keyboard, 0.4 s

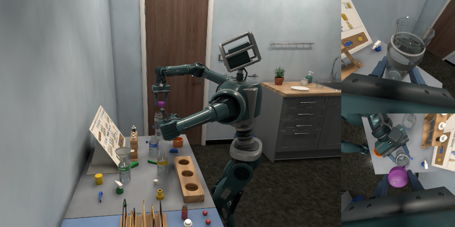R -60 465 1531, 0 100 -1, -96 -1 -29, 49. L -80 617 1516, -52 48 71, 81 -1 59, 54. Base. Camera 753, 0 33 94, 100 -1 0

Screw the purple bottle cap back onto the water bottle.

R> x9 L> d12 w17 x10
